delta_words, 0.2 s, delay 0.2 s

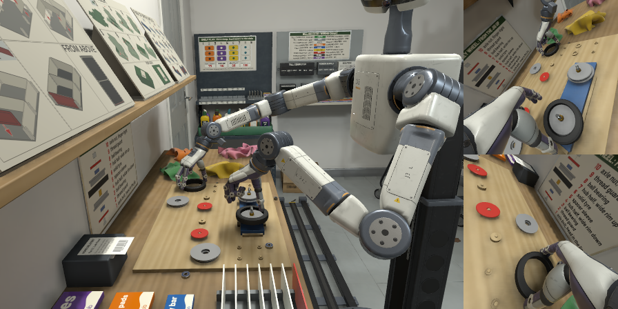R -165 489 1217, 0 100 0, -80 0 -61, 96, tips 15 -8 124, 24 104 125, 6 102 125, -10 40 64, -21 39 58. L 32 421 883, 1 100 1, 81 0 -59, 91, tips 15 6 125, 24 -100 126, 7 -101 125, -10 -40 65, -21 -39 59. Base. Camera 522, -1 29 96, 100 2 0

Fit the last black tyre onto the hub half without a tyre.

R right 18 up 56 near 14 tipaway 0 close 15t501516503i500494502m500494501r500500496l501501496 L left 64 up 5 near 75 cw 1 open 5t499503499i500498500m500498500r500500501l500500501 B500500500
